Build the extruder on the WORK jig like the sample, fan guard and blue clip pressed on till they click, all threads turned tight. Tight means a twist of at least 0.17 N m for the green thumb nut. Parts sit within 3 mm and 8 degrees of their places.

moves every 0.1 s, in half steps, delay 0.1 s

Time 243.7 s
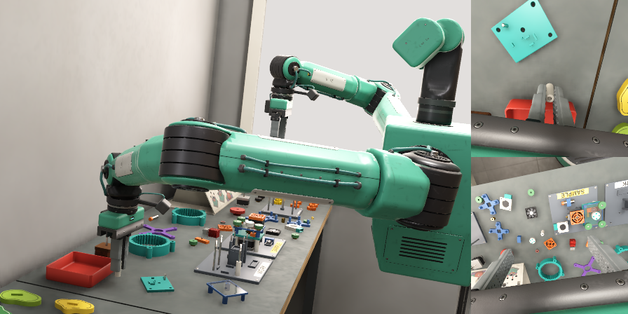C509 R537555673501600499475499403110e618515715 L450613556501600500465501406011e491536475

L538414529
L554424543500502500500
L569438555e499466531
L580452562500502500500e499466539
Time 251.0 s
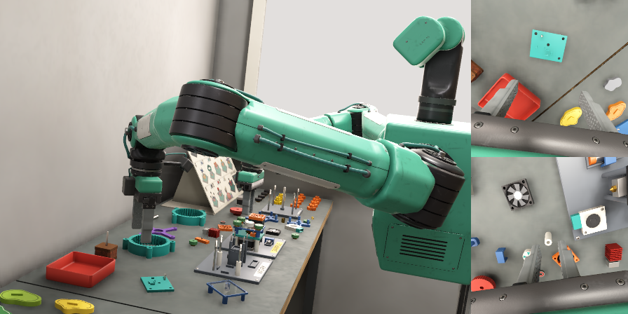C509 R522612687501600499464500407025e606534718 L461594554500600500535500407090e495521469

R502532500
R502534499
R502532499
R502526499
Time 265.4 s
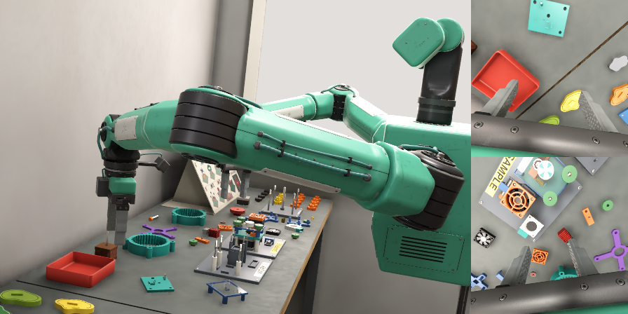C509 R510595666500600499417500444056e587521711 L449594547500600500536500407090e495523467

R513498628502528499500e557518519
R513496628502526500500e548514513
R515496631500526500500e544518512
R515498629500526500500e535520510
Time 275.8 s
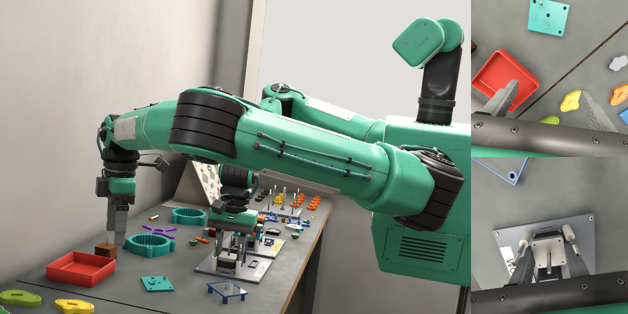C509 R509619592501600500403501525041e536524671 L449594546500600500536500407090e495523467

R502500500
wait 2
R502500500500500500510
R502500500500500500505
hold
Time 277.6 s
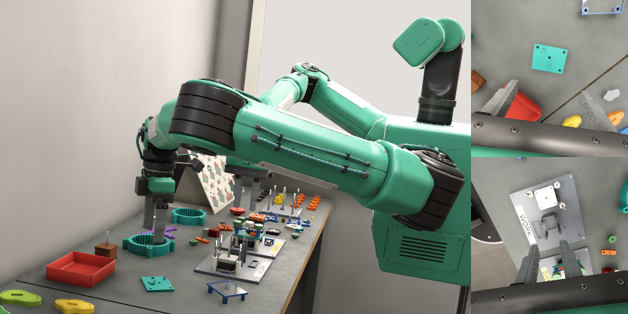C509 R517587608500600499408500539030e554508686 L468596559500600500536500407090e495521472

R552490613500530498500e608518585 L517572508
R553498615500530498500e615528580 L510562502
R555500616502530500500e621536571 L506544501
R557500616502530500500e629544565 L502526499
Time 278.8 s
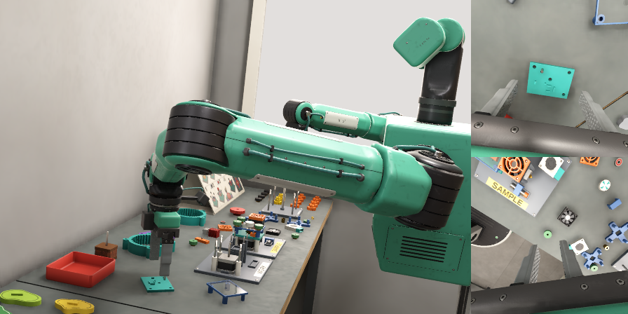C509 R552585682500600498451502587030e633539719 L471613561500600500536500407090e492529475

R553500617502530499500e574566480
R553500617502530499500
R553498617502530499500
R553498615502530499500
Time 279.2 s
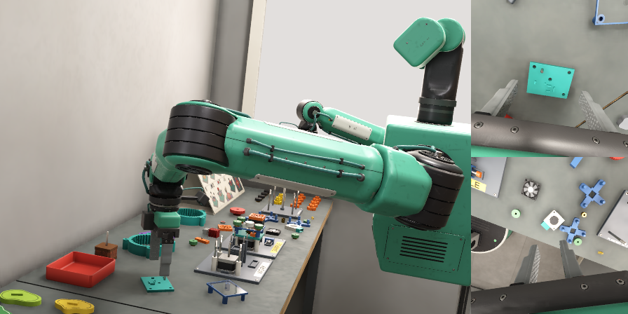C509 R563586706500600498471502596030e651554714 L471613561500600500536500407090e492529475

R553498615502530499500e539506484
R553500617502530499500e540482487
R552506613502530499500e527488490
R546516601502526499500
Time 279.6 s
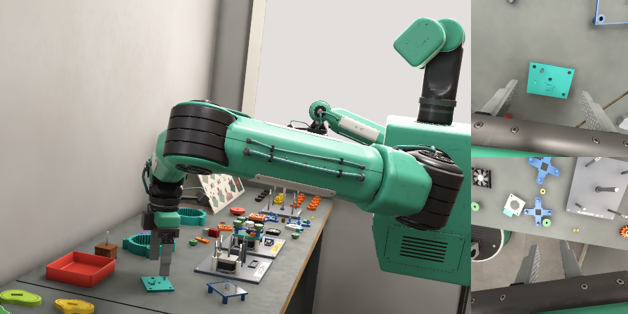C509 R575586731501600498493502600030e660557710 L471613561500600500536500407090e492529475

R534532576502520500500
R521544550502514500500
R511538523
R503526507
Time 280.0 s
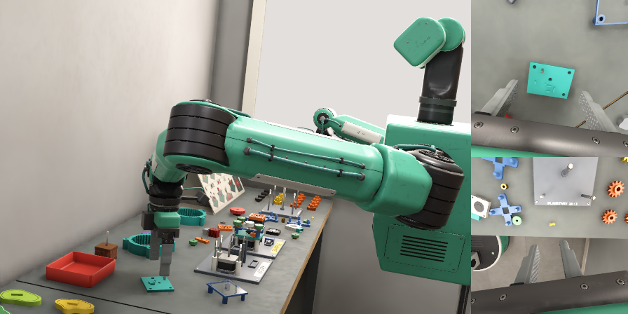C509 R582594745500600498507502600030e664557708 L471613561500600500536500407090e492529475

R500510498
R500502498
hold
hold
hold
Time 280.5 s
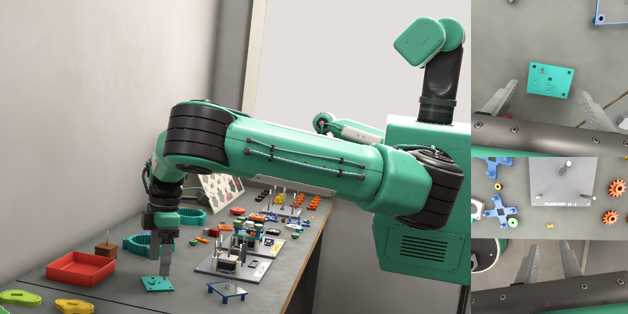C509 R582597745500600499507501600030e664557708 L471613561500600500536500407090e492529475

hold
R501496496
R499496496
R499496496
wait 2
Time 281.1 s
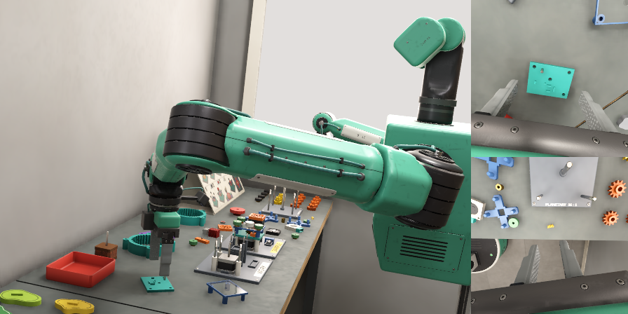C509 R581596745500600499506501600030e664557708 L471613561500600500536500407090e492529475

L502502499
L501518496
L501538496
L500546498
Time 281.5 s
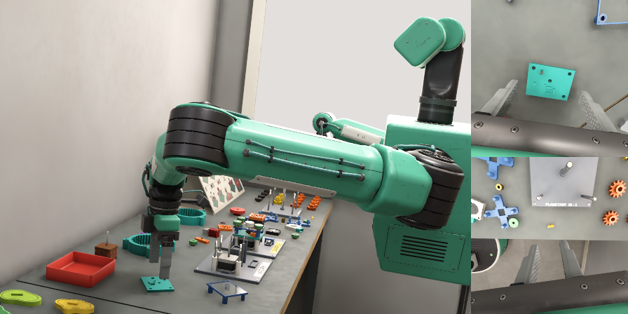C509 R581596745500600499506501600030e664557708 L471616561500600500536499407090e492530475

L500542498e495518511
L500524498
L502506499
hold
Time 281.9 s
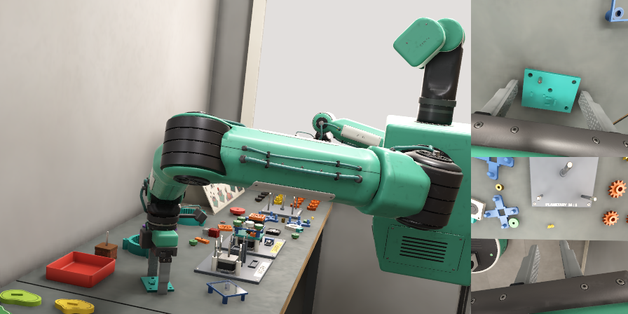C509 R581596745500600499507501600030e664557708 L471624561500600500536499407090e491534477

L502498499500500500480
L500498498
hold
hold
hold
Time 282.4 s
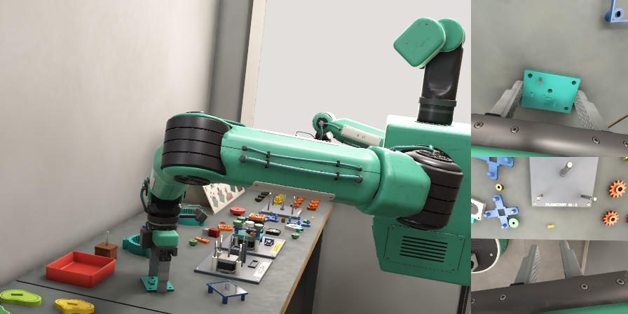C509 R581596745500600499507501600030e664557708 L471623561500600500536499407075e491534477

hold
L500472498
L502444499502502500500
L507418504502510500500
L515404508500522500500e509454498
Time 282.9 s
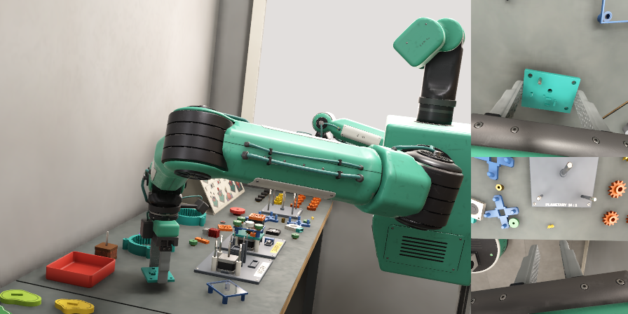C509 R581596745500600499506501600030e664557708 L471616561500600500534500406075e491531476

L528402521500544500500e506454508
L544412533500568500500e504460519
L554436539498584500500e499474529
L557458544500594500500e496488536
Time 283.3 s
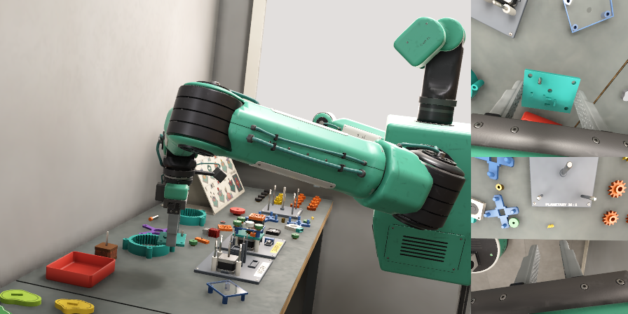C509 R581596745500600499507501600030e664557708 L478597567500600500496500400075e493522476

L561474547500600500500e492498541
L563486547500602500500e492502545
L565494548500602500500e491508549
L564498550500604500500e491510555
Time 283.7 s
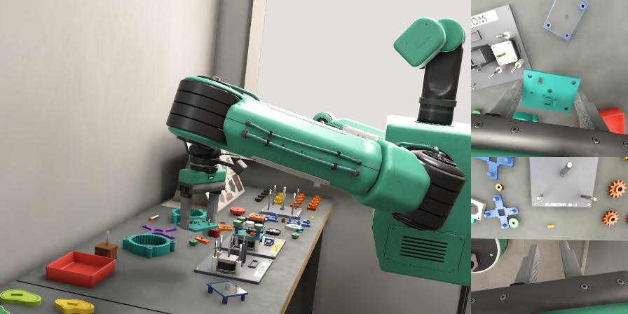C509 R581596745500600499506501600030e664557708 L491592577500600500430500429075e492520484

L565500548500604500500e492512554
L563504546500600500500e493514556
L554512539500586498500e494518552
L542522532500568500500e495520546
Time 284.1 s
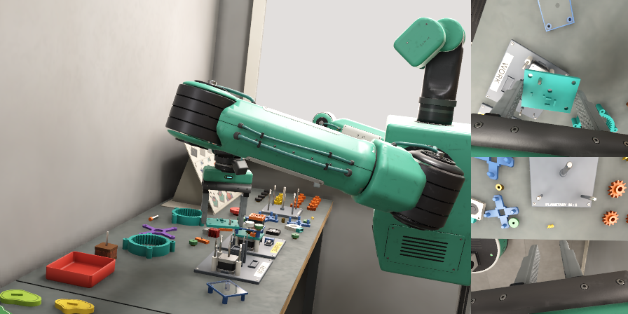C509 R581596745500600499506501600030e664557708 L504593587500600500400500496075e490522495

L526528518500544500500
L515530508500522500500
L506522501502508500500
L504516499
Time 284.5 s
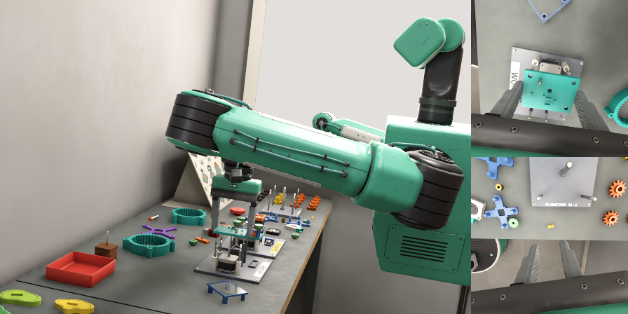C509 R581596745500600499507501600030e664557708 L509599591500600500403500524075e490526502

L503508497500500500500
L501504496
L500502498
hold
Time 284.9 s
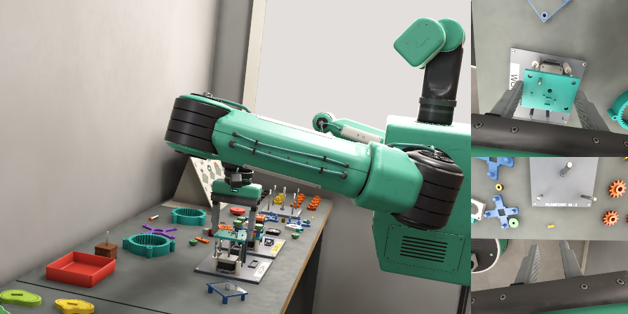C509 R581596745500600499506501600030e664557708 L509601591500600500403500524075e489528502

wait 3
L500498498
L500502498
L500508498
L500510498
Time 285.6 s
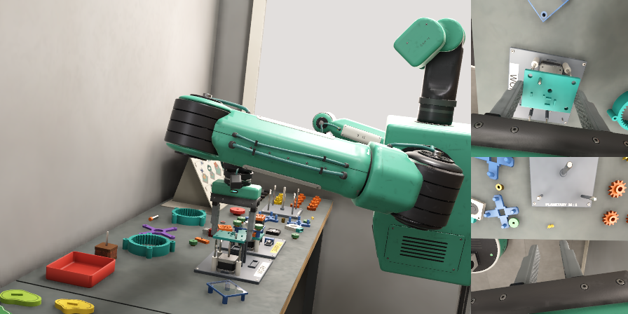C509 R581596745500600499507501600030e664557708 L509602591500600500403500524075e489528502

L503510497
L503510497
L502512499
L500506498
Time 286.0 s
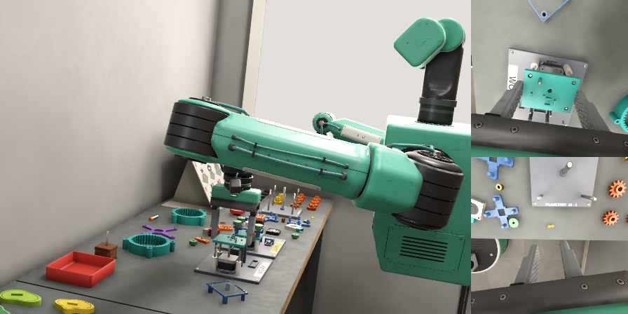C509 R581596745500600499507501600030e664557708 L509604591500600500403500524075e489530503

hold
hold
L500514498502502500500
L500530498
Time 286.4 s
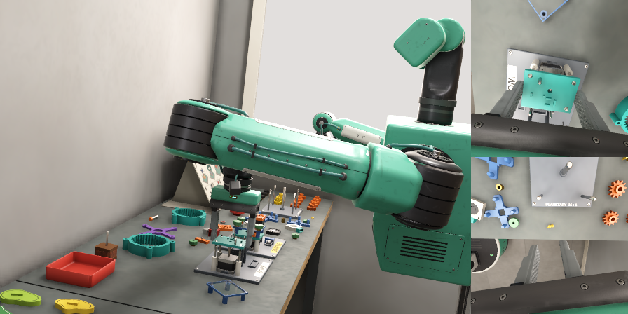C509 R581596745500600499507501600030e664557708 L509605591500600500403500524075e489531503

L500536498
L502532499e498516508
L502518499e499506504
hold
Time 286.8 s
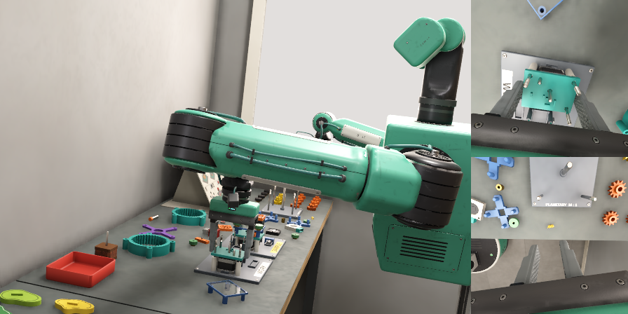C509 R581596745500600499506501600030e664557708 L509613591500600500403500525075e488535503

L500498498
hold
L501498496500500500510
R504496499 L501498496500500500505
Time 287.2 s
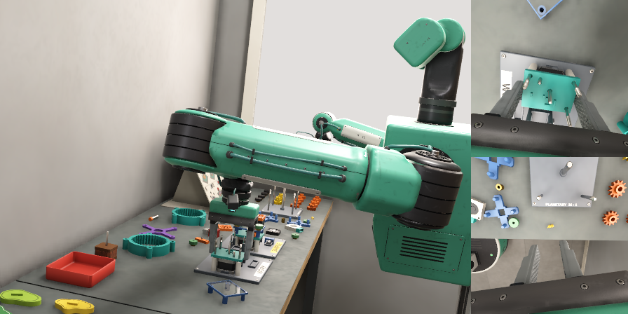C509 R581596745500600499507501600030e664557708 L509613591500600501403500525079e489535503

R506502499502500499500 L500494498
R506532499 L500472498
R504564499e507504496 L499446496500502500510
R502574499e505504497 L491422486500506500500
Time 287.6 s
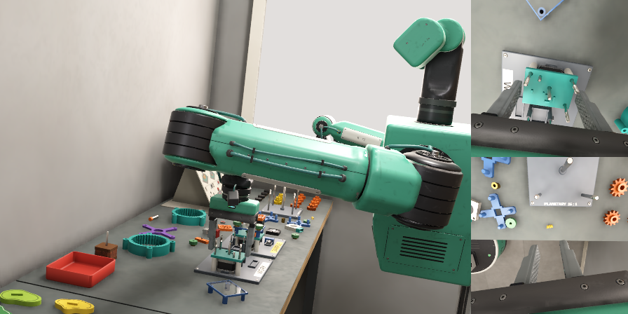C509 R582601745501600500507500600030e665557708 L509609591500600500403500525080e489534503

R500564498e502502499 L479410475500512500500
R501544496 L461414456500522500500
R500526498 L446426440500530500500
L433444427500536500500
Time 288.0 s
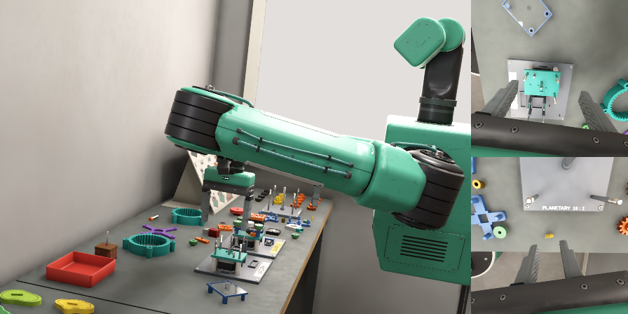C509 R582614745501600500506500600030e666558707 L503591585500600501407500537090e490525495

R500500498 L424462419500540500500e513496419
L420476414498544500500e515504419
L420486412498546500500e515512426
R502498499 L420498414500546500500e516518430
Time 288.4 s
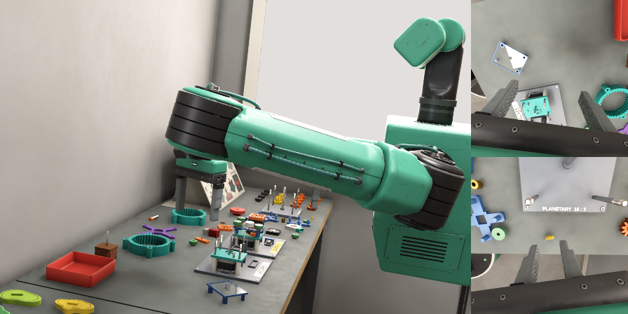C509 R582615745501600500506500600030e666558707 L486584568501600501422500563090e493524477

L424512419500542502500
L443534435500532502500
L464546459500522502500
L484542480
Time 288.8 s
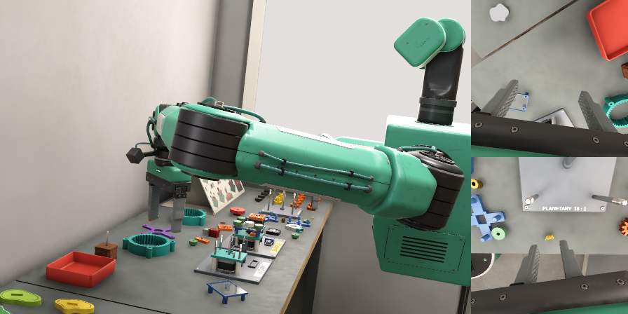C509 R582615745501600500506500600030e666558707 L472588553501600501442500582090e496529463

L497528493
L502514499500500500500
hold
hold
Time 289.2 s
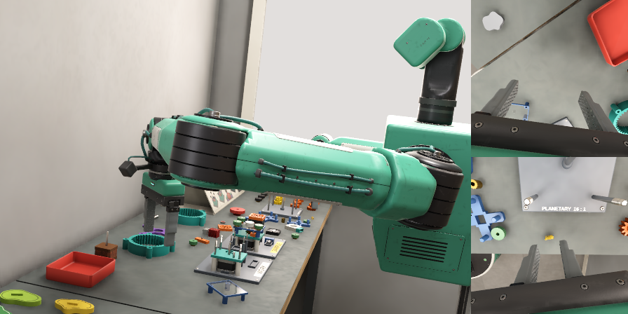C509 R582615745501600500506500600030e666558707 L470594551501600501445500583090e496532462

hold
R501516496
R501534496
R500542498
R500536498
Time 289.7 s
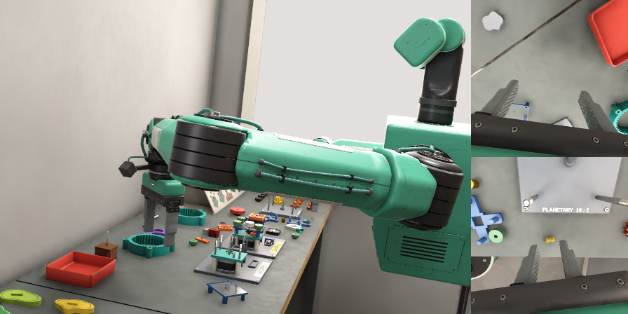C509 R582619745501600500506500600030e666558707 L470594551500600501445500583090e496532462

R503522497
hold
R500498498
R500498498500502500482e496508501
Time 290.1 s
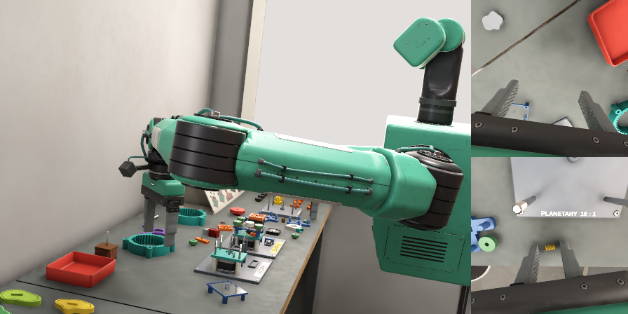C509 R582624745501600500506500600030e665557707 L470594551500600501445500583090e496532462

Re496506501
hold
hold
hold
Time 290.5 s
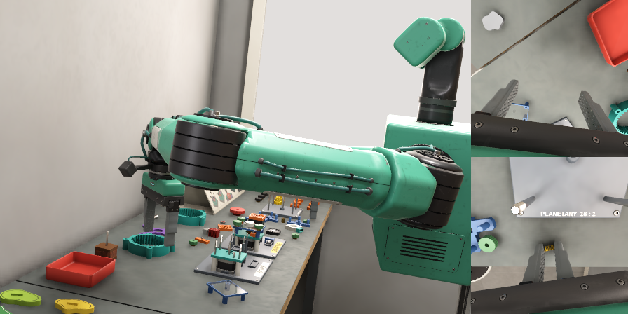C509 R582624745501600500507500600015e665558707 L470594551500600501445500583090e496532462

R500496498
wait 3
R502470499
R501442494502498500500
R496418483502496500500
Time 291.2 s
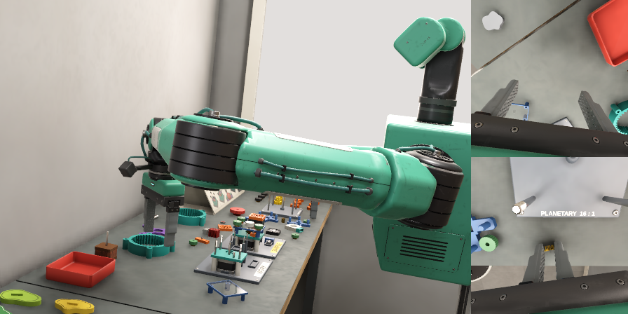C509 R582622745502600499507500600015e665558707 L470594552500600501445500583090e496532462

R489408469500492500500e495502503
R476414445500486500500e486502507
R467428422500480500500e481496510
R458446406500476500500e478486513
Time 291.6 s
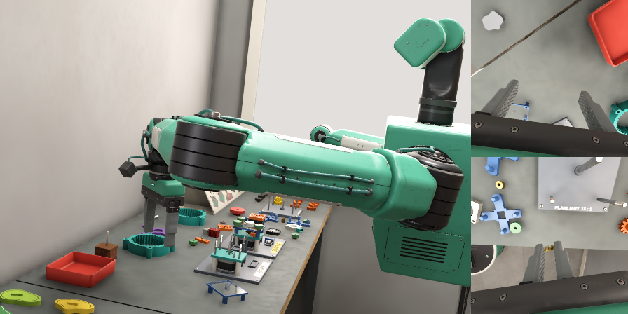C509 R579605739501600500501500600015e665558707 L470594551501600501445500583090e496533462

R455464395498474500500e469482517
R452478388498472500500e462478520
R451486386500470500500e454476522
R447494383500470500500e443472526
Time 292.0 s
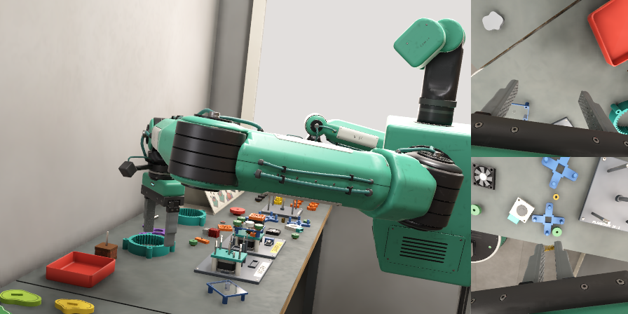C509 R569596718501600500482500598015e660555711 L470594551500600501445500583090e496533462

R447498383498470500500
R446500381498468500500
R448500381498468500500
R448500381498470500500
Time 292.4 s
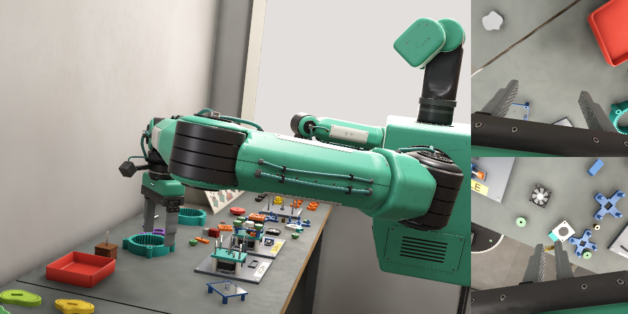C509 R557596693501600501460500592015e646548716 L470594551500600501445500583090e496532462

R448498381498470501500e380446511
R446498379500470502500
R446498381500470502500
R448500381498470500500
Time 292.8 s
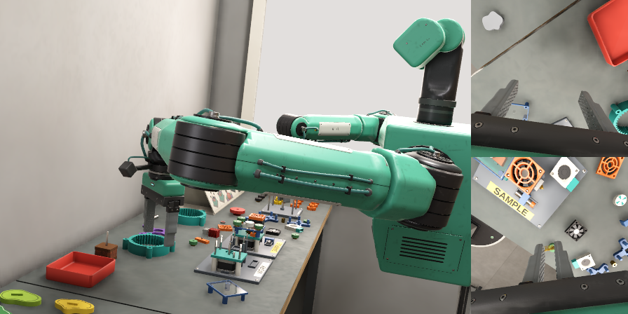C509 R545596669501600501441500581015e622537719 L470594551500600501445500583090e496533462

R446500381498470500500e353450472
R446500381498470500500e350456457
R446498381498468501500e355462444
R446498381498468501500e361472435
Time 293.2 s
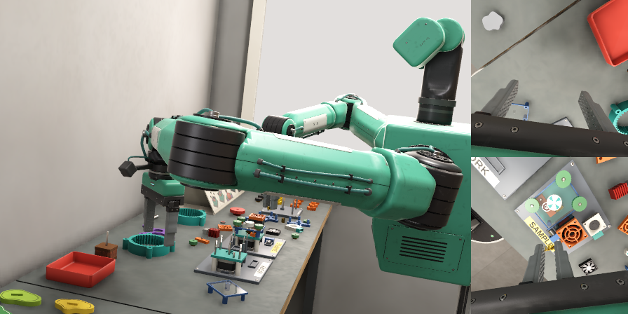C509 R533596644501600501424500565015e591526714 L470594551500600501445500583090e496532462

R446498381500470502500e367478426
R446500381500470500500e373484417
R447500383498470500500e385488410
R448506389498472501500
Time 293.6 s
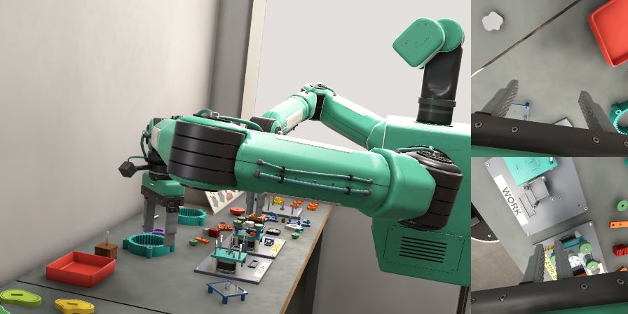C509 R521596619501600501411500546015e562521698 L470594551500600501445500583090e496532462

R454516399498474501500
R466534424498480501500
R478548452500486502500
R490548479
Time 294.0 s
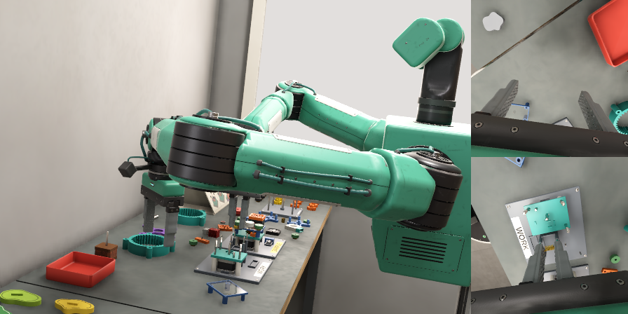C509 R511600598501600501404501529015e544522681 L470594551500600501445500583090e496532462

R497538495
R500524502
R502516500
R502510500
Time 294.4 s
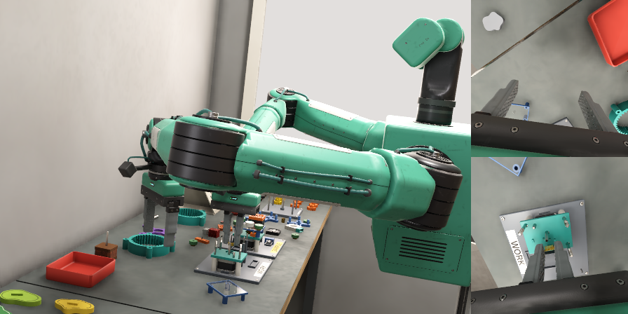C509 R510608596501600501403500526015e540527678 L470594551500600501445500583090e496532462

R502506500
hold
hold
hold
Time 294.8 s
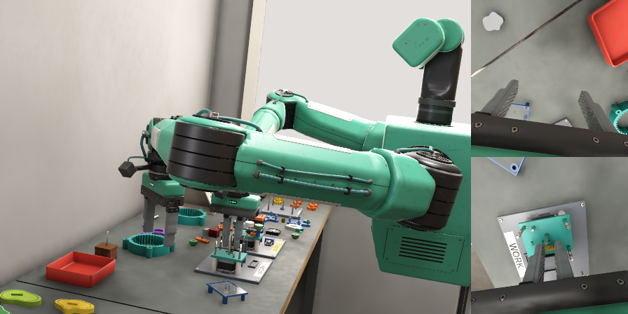C509 R510610596500600501403500526015e540528678 L470594551501600501445500583090e496532462

hold
hold
R503500503
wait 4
R504500501
R504504501
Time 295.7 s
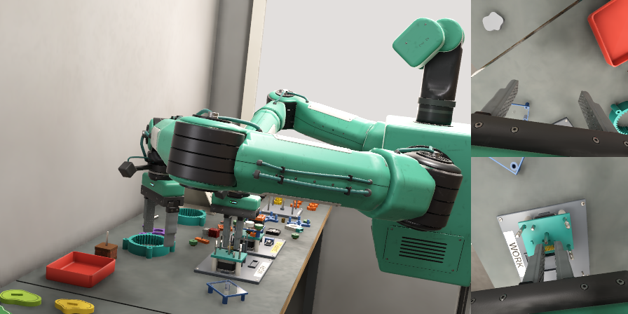C509 R510610596500600501404500526015e540528678 L470594551501600501445500583090e496532462

R502508500
R502510500e498502500
R502506500
R502500500500500500500
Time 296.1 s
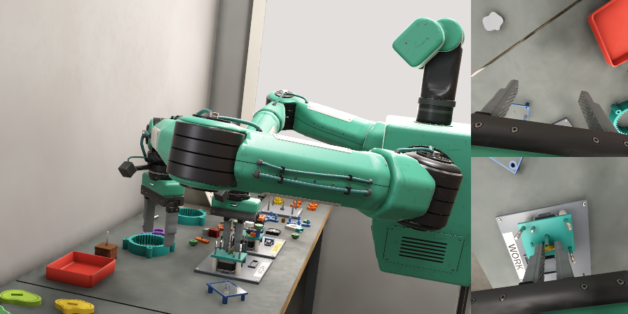C509 R510612596500600501404500526015e540529678 L470594551500600501445500583090e496532462

hold
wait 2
R502500500500500500505
hold
hold
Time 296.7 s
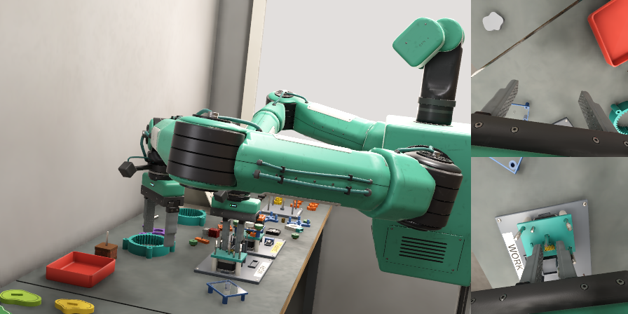C509 R510612596501600501404500526020e540529678 L470594551500600501445500583090e496532462

hold
R502488500
R502464500
R501438504
R499416514500502500500
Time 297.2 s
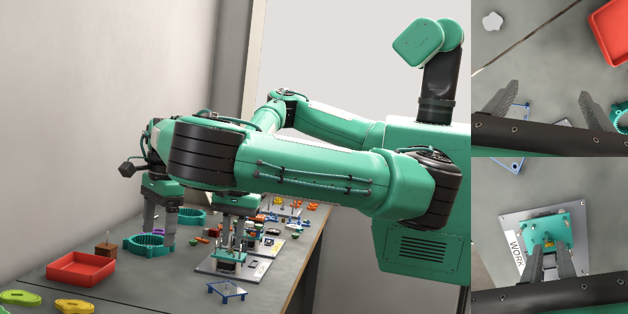C509 R510608596501600501404501526020e540527679 L470594551501600501445500583090e496532462

R490414535500506500536
R478432567500514500500e545472543
R468456595500518500500e553486553
R462478610500520500500e555502556
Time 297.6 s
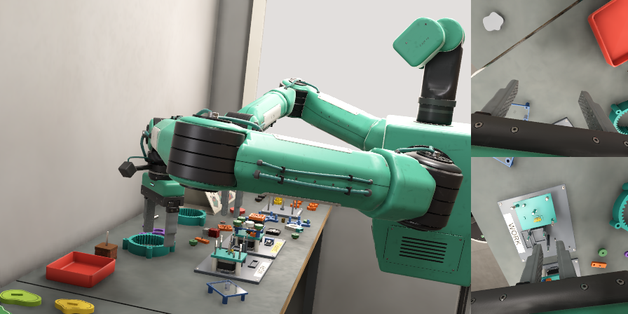C509 R507592606501600501406500533020e547520685 L470594551500600501445500583090e496532462

R459494616500522500500e553512553
R459508614500522500500e545522545
R461518606500520500500e538522538
R465532597500518500500
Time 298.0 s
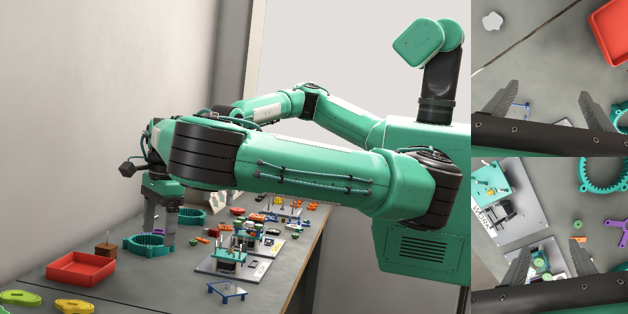C509 R498592631501600500412501547056e559521696 L470594551500600501445500583090e496532462

R471544581502516500500
R477558564502512500500
R483568545500508502500
R492570525500506502500
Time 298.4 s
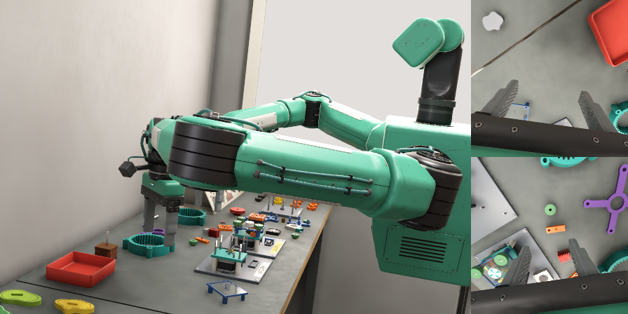C509 R492603647501600500417501556056e564527701 L470594551500600501445500583090e496532462

R497560512
R500542502
R500524498e489506493
R502510499
